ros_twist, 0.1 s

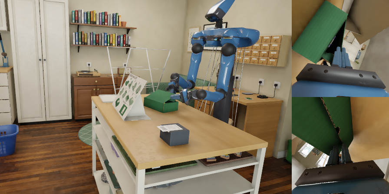R 516 128 929, 41 67 -62, -78 -10 -62, 13. L 561 202 942, 67 -71 -22, 38 7 92, 4. Base. Camera 1389 1654 1309, -38 -90 -22, -93 38 5

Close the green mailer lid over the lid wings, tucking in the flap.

right_twist: {linear: {x: 0.000, y: 0.000, z: 0.000}, angular: {x: 0.00, y: 0.00, z: 0.00}}
right_gripper: {position: 0.014}
left_twist: {linear: {x: 0.000, y: 0.000, z: 0.000}, angular: {x: 0.00, y: 0.00, z: 0.00}}
left_gripper: {position: 0.000}
cmd_vel: {linear: {x: 0.000, y: 0.000}, angular: {z: 0.00}}
